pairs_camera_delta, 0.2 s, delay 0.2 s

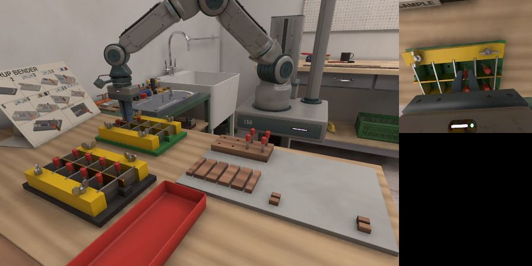R -267 -55 843, 3 92 40, -88 -17 44, 12. Base. Camera 371, -3 -92 -40

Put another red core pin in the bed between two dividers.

position x=+0 y=+8 z=+4 grip=-12 | base forward=+0 left=+0 turn_left=+0.0
